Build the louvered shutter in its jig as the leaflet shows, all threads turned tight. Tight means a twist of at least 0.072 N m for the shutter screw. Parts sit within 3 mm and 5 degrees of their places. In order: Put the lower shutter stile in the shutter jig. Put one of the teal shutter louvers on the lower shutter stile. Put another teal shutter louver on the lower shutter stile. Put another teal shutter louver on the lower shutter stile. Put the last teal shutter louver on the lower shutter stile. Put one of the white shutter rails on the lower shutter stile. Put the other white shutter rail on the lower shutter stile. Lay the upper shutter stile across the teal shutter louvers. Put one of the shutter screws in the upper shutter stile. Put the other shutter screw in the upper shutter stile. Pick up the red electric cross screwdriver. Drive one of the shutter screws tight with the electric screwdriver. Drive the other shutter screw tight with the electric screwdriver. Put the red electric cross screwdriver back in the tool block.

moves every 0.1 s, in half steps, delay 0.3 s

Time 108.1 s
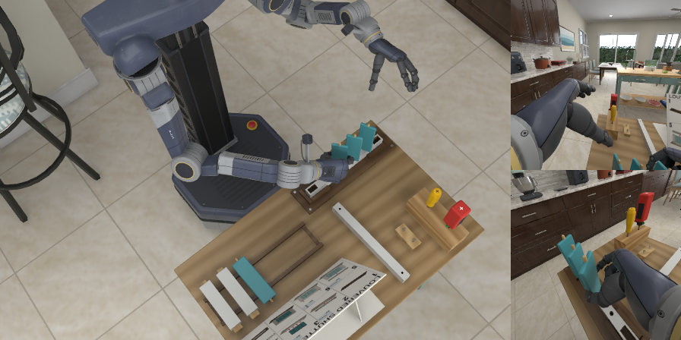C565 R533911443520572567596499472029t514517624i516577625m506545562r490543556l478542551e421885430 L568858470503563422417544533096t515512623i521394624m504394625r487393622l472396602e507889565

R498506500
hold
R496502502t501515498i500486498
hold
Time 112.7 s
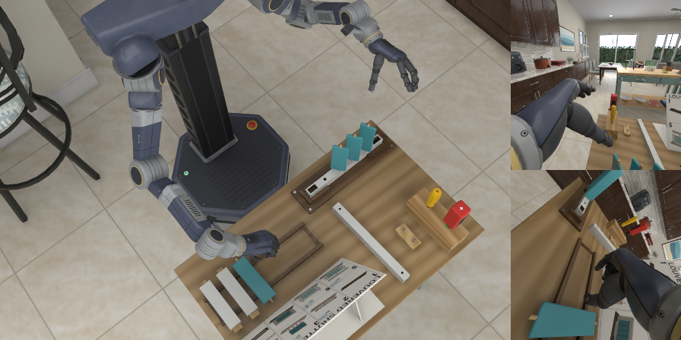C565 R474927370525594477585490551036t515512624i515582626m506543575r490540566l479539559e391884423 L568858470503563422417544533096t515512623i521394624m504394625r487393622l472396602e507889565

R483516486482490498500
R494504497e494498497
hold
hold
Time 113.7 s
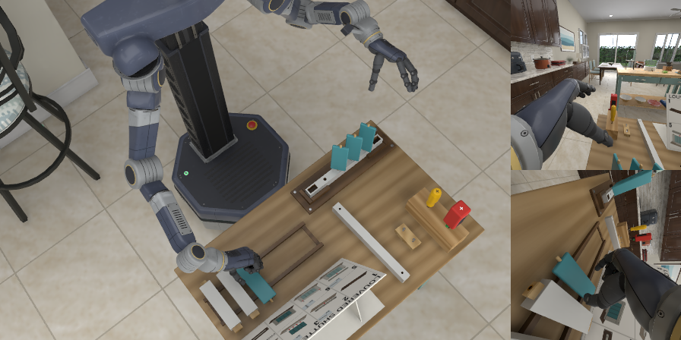C565 R463933358534585460576500565036t515512624i515582626m506543575r490540566l479539559e388883423 L568858470503563422417544533096t515512623i521394624m504394625r487393622l472396602e507889565

hold
R498514502
R498528502498500500500
R500532502
R500528500
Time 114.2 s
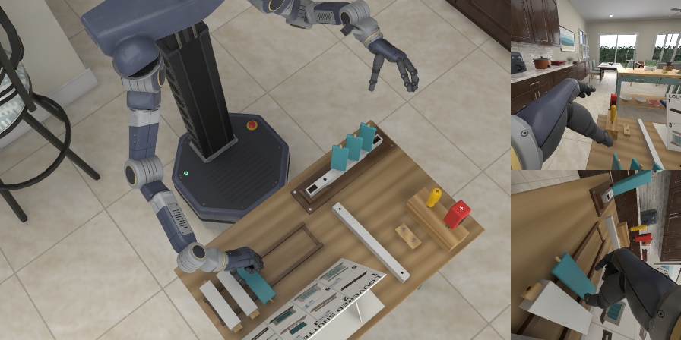C565 R464933358534585460576500565036t515512624i515582626m506543575r490540566l479539559e388883423 L568858470503563422417544533096t515512623i521394624m504394625r487393622l472396602e507889565

R500526500
R498522502
R498514504
hold
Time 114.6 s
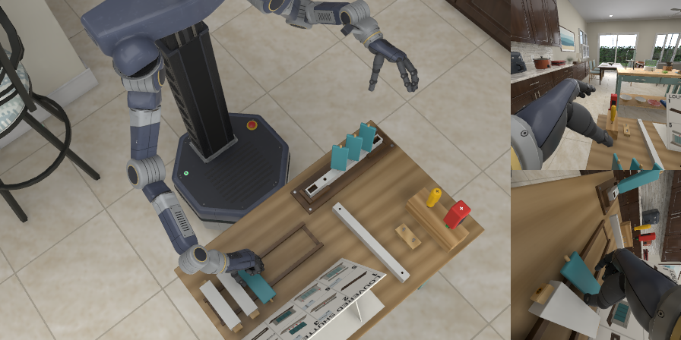C565 R464940358534585459576500565036t515512624i515582626m506543575r490540566l479539559e390884423 L568858470503563422417544533096t515512623i521394624m504394625r487393622l472396602e507889565

hold
hold
Rt500506500i500496500
hold
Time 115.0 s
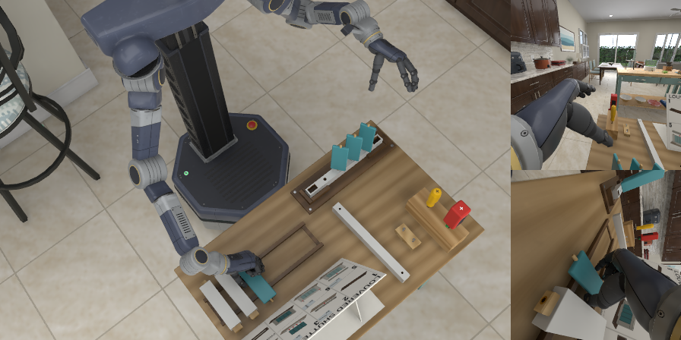C565 R464943358534585459576500565036t515512624i515582626m506543575r490540566l479539559e391884424 L568858470503563422417544533096t515512623i521394624m504394625r487393622l472396602e507889565

Ri500495500
Rm500500499
Rt501515497i501484497m500500497r500500498l500500499
Rt502528493i503472493r500500497l500500497
Rt503532491i504469491m500500497l501500497
Rt502528493i503473493m500500497r500500497
Rt502526494m500500497r500500497l501501498
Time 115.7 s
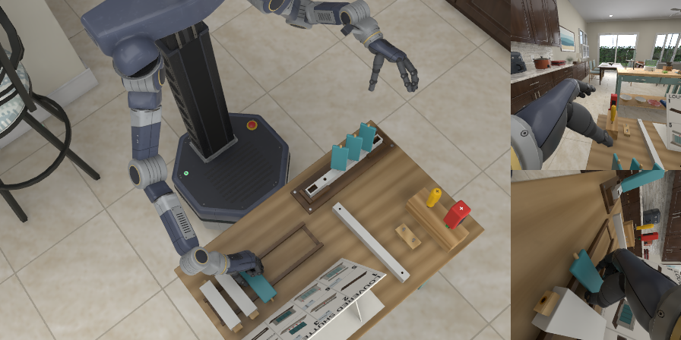C565 R464943358534585459576500565029t515517624i515577626m506544574r490540566l479539559e391884424 L568858470503563422417544533096t515512623i521394624m504394625r487393622l472396602e507889565

Rt501522495i502477495m500500497l500500498
Rt501518497i503482497m500500497r500500497l500500498
R498482500t500512498i502487498m500500497l500500498
R498456500t500510499i501490499m500500497r500501497l500501498
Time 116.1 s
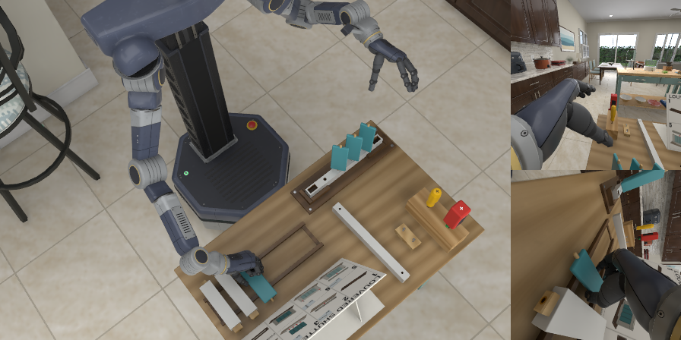C565 R464943358534585459576500565027t515518624i514577625m506544570r490540562l479540556e391884424 L568858470503563422417544533096t515512623i521394624m504394625r487393622l472396602e507889565

R503438506504504498500t500509499i501491499m500500497l500501498
R509438515511512495500t500510499i501490499r500501498l500501498
R521448530519518492500t500512498i501488498m500501498r500501498e491506511
R535462548523522492500t501514498i501487498l500501499e496514520
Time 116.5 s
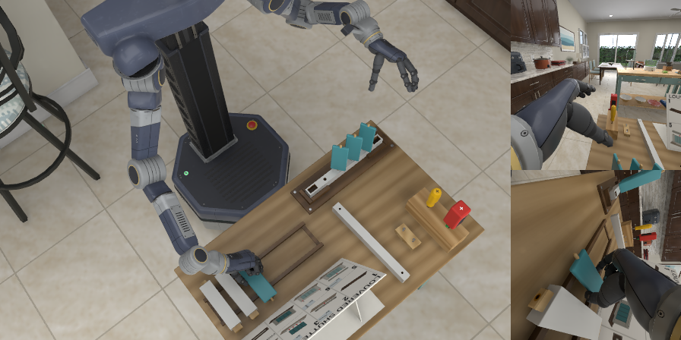C565 R464938358534585459576501565028t515517624i515577625m506544566r490540559l479540553e390884424 L568858470503563422417544533096t515512623i521394624m504394625r487393622l472396602e507889565

R548472561525524491500t501515498i501486498m500501499r500501499e503522530
R553476568527524491500i502486498r500502499
R554476566527524491500
R552476564527524491500
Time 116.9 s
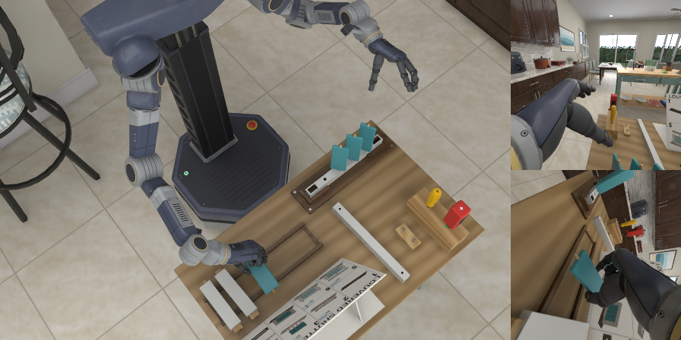C565 R469927364533588466584490554029t514517624i515577625m506544563r490541556l478541551e387886427 L568857470503563422417544533096t515512623i521394624m504394625r487393622l472396602e507889565

R550476561527526489500
R548476557527526489500
R545476555525524491500
R543476553525524491500
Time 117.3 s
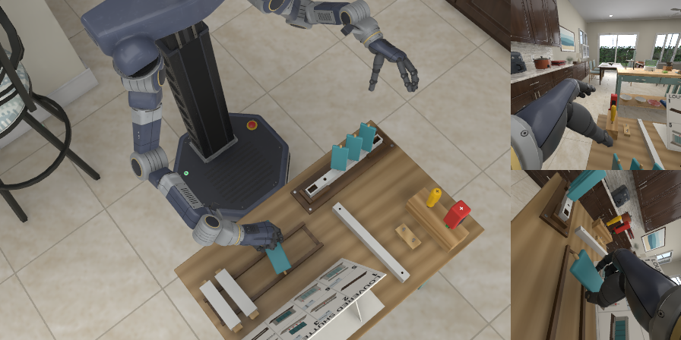C565 R481922379534592478591475534029t514517625i516577625m506545563r490543556l478542551e390891434 L568858470503563422417544533096t515512623i521394624m504394625r487393622l472396602e507889565

R539478550527524491500
R537478548527524491500
R538478546527524489500
R536478544525524489500t502513498i501487498
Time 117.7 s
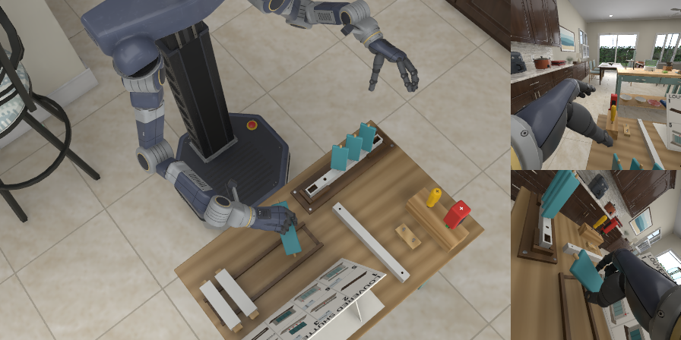C565 R491917392538592490593463510029t514517625i516577625m506545563r490543556l478542551e393895442 L568858470503563422417544533096t515512623i521394624m504394625r487393622l472396602e507889565

R532478541525524491500
R530478541527524491500
R528480541527524489500
R528482541527524489500t501514498i501486498
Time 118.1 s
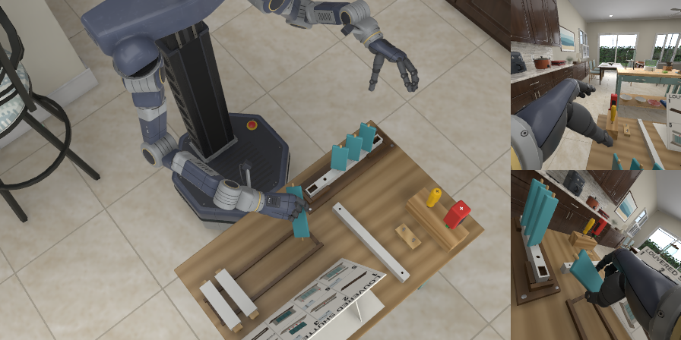C565 R500913402544590501589457485029t515517625i516577625m506545563r490543556l478542551e395897449 L568858470503563422417544533096t515512623i521394624m504394625r487393622l472396602e507889565

R526484539527524491500
R524484537527524491500
R524484537527524489500
R522488538527524491500
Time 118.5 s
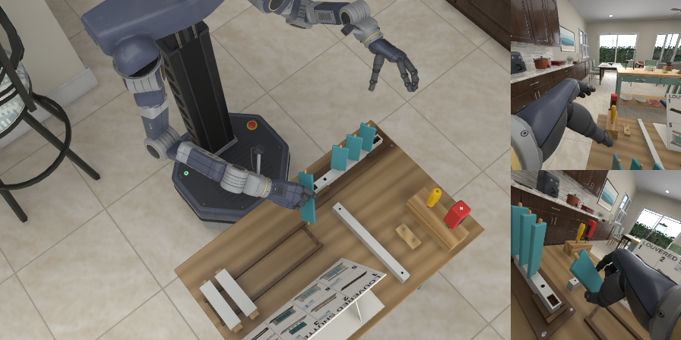C565 R507908411551585511581457460029t515517625i515577625m506545563r490543556l478542551e397899455 L568858470503563422417544533096t515512623i521394624m504394625r487393622l472396602e507889565

R520490536525524491500
R519492534527524489500
R519494534527524489500
R517496532527524491500
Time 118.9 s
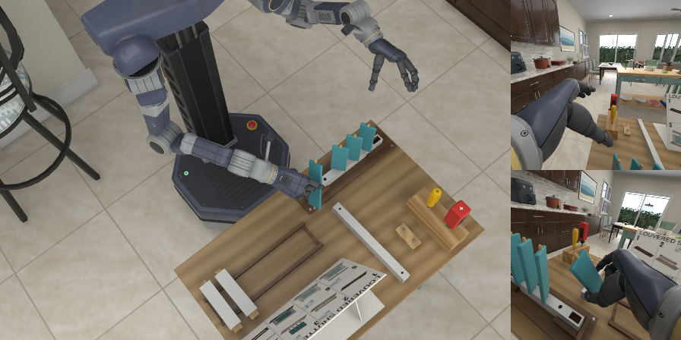C565 R513905420559579518569462438029t515517625i515577625m506545563r490543556l478542551e398900459 L568858470503563422417544533096t515512623i521394624m504394625r487393622l472396602e507889565

R513498529527524491500
R511502527527524489500t500513498i501487498
R509506525527524489500
R506512521527524491500
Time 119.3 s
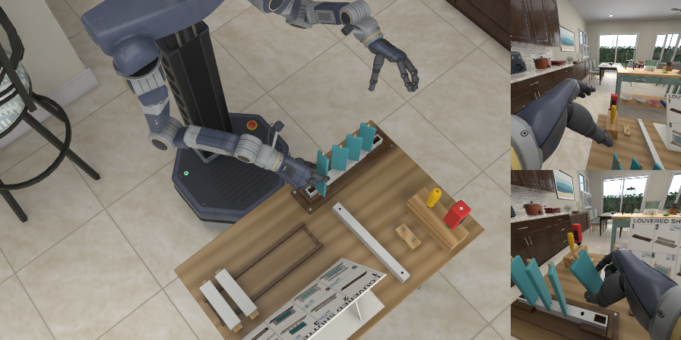C565 R518904427568570521553472420029t515517625i515577625m506545563r490543556l478542551e398900463 L568858470503563422417544533096t515512623i521394624m504394625r487393622l472396602e507889565

R503516514527524491500
R501518510527524491500
R499514506521518492500
R498506504511508495500
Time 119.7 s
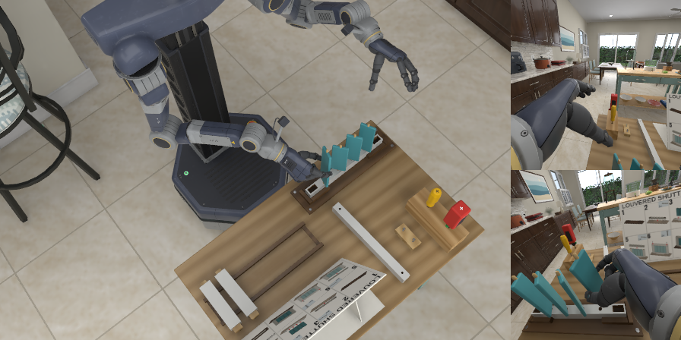C565 R521905433577560521536487407029t515517625i515577625m506545563r490543556l478542551e398900464 L568858470503563422417544533096t515512623i521394624m504394625r487393622l472396602e507889565

hold
R498500500
hold
hold
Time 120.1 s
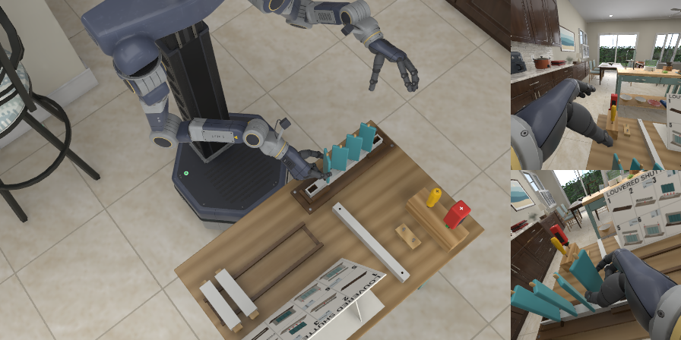C565 R522908434583553519523499403029t515517625i515577625m506545563r490543556l478542551e398900465 L568858470503563422417544533096t515512623i521394624m504394625r487393622l472396602e507889565

hold
hold
hold
R494498499
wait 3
R498508502498502500500
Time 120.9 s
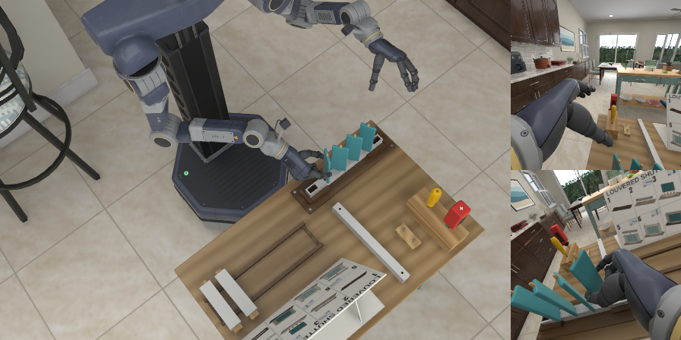C565 R522908434583553519523499403029t515517625i515577625m506545563r490543556l478542551e398900465 L568858470503563422417544533096t515512623i521394624m504394625r487393622l472396602e507889565

R498514504498504500500
R496516504
R496512502
R498512500
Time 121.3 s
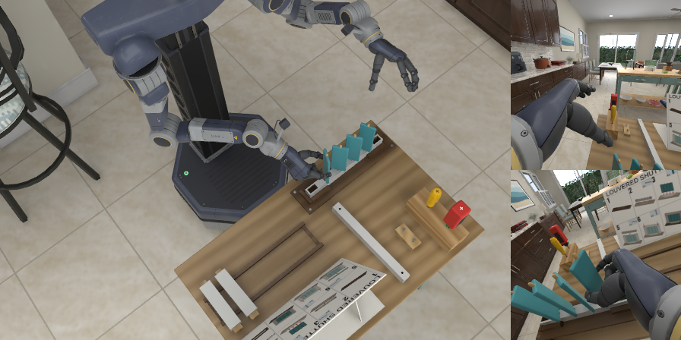C565 R521909434583553519523499403029t515517625i515577625m506545563r490543556l478542551e398900466 L568858470503563422417544533096t515512623i521394624m504394625r487393622l472396602e507889565

R498514500
R498512502
R498512502
hold
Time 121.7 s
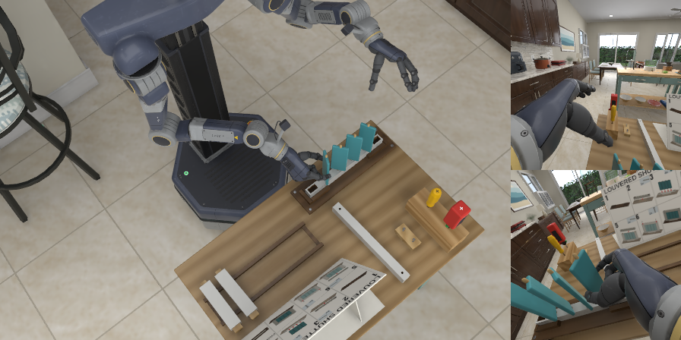C565 R521912434583553518522499402029t515517625i515577625m506545563r490543556l478542551e397900467 L568858470503563422417544533096t515512623i521394624m504394625r487393622l472396602e507889565

R496502500
hold
hold
Rt500510499i501490499
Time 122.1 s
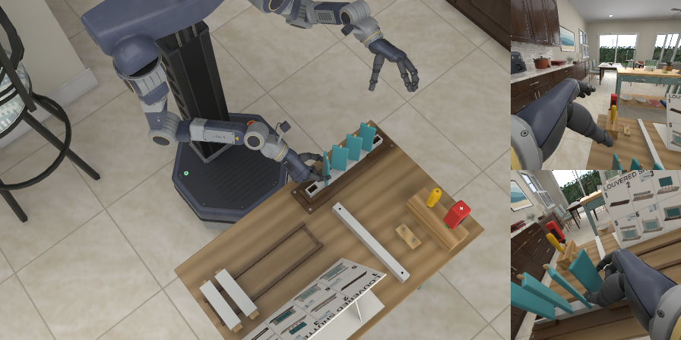C565 R521914435583553518522498402029t515517625i515577625m506545563r490543556l478542551e397900467 L568858470503563422417544533096t515512623i521394624m504394625r487393622l472396602e507889565

Rt500503500i500497500
Rt500499500i500501500
Rt500498500i500502500
Rt500497500i500503500
Rt500496500i500504500
Rt500495500i500505500m500499505r500498504l501498502
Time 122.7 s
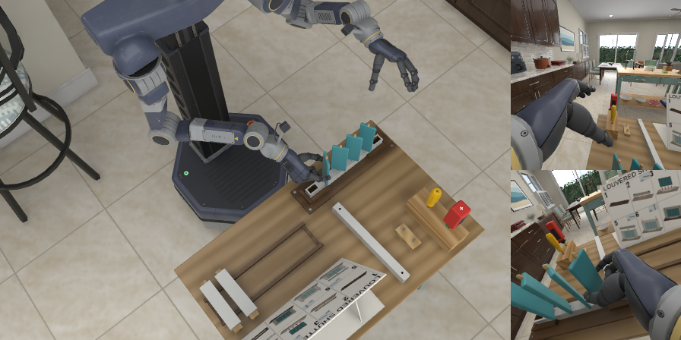C565 R521915434583553518522499402031t516515625i515578626m506545563r490543556l478542551e397900467 L568858470503563422417544533096t515512623i521394624m504394625r487393622l472396602e507889565

Rt499496500m500499506l500499503
Rm500500506r500498507l501498506
Rm500500506l500499504
Rm500500505
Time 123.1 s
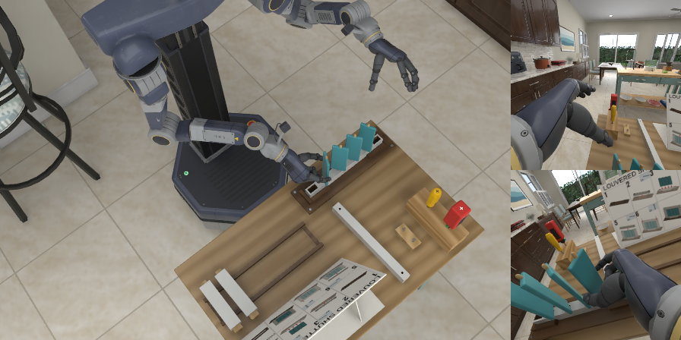C565 R521915434583553518522499402038t516511625i515583626m506544565r490542558l478541552e397900467 L568858470503563422417544533096t515512623i521394624m504394625r487393622l472396602e507889565

Rr500500502l500500502
Rm500500502r500500502
hold
Rr500500502l500500501
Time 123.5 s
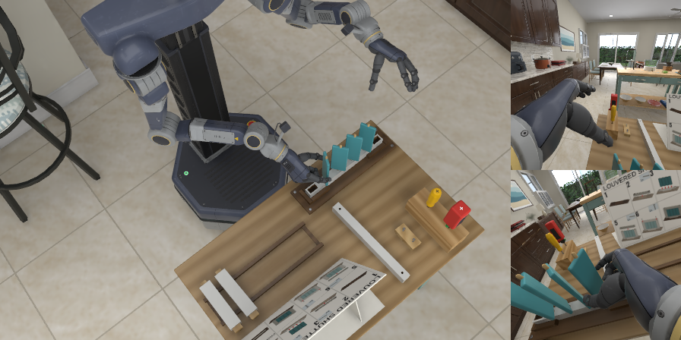C565 R521915434583553518522499402040t515509625i515584626m506544573r490540563l478539557e397900467 L568858470503563422417544533096t515512623i521394624m504394625r487393622l472396602e507889565

R496496500t500502500i500496500l501500501
R480482496t500503500
R461470490500502500500i500495500
R448466481501508506500t500503500i500496500
R443470468503516512500t500503500
